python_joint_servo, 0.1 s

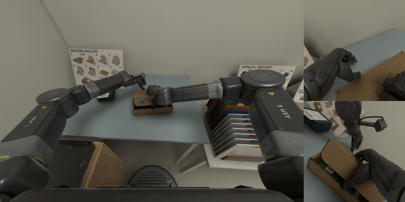R joints 89 24 -108 106 29 -59 88, 511 6 108, 23 8 -97, 92 32 25, 96, tips 17 -9 124, 20 105 124, 4 103 125, -13 101 122, -28 101 104. L joints 75 24 -89 66 57 -34 60, 660 59 78, 10 -39 -92, -99 5 -13, 34, tips 16 -21 125, 21 -70 126, 4 -70 126, -13 -70 122, -27 -73 109. Torso joints 372. Base. Head 0 49. Camera 71 0 586, 66 0 -75, 0 -100 0
right.servo_j([1.554, 0.424, -1.889, 1.847, 0.499, -1.022, 1.539])
right.gripper.move(0.096)
right.move_thumb(0.017, -0.009, 0.124)
right.move_index(0.020, 0.105, 0.124)
right.move_middle(0.004, 0.103, 0.125)
right.move_ring(-0.013, 0.101, 0.122)
right.move_little(-0.028, 0.101, 0.104)
left.servo_j([1.306, 0.425, -1.554, 1.156, 0.995, -0.588, 1.042])
left.gripper.move(0.034)
left.move_thumb(0.016, -0.021, 0.125)
left.move_index(0.021, -0.070, 0.126)
left.move_middle(0.004, -0.070, 0.126)
left.move_ring(-0.013, -0.070, 0.122)
left.move_little(-0.027, -0.073, 0.109)
torso.move(0.372)
base.move(0.000, 0.000, 0.000)
head.move(0.001, 0.851)

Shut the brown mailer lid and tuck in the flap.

right.servo_j([1.581, 0.402, -1.894, 1.799, 0.683, -0.992, 1.441])
right.gripper.move(0.082)
right.move_thumb(0.016, -0.004, 0.125)
right.move_index(0.021, 0.099, 0.126)
right.move_middle(0.004, 0.100, 0.125)
right.move_little(-0.027, 0.101, 0.105)
left.servo_j([1.301, 0.423, -1.555, 1.158, 0.981, -0.586, 1.054])
left.gripper.move(0.040)
left.move_thumb(0.015, -0.015, 0.125)
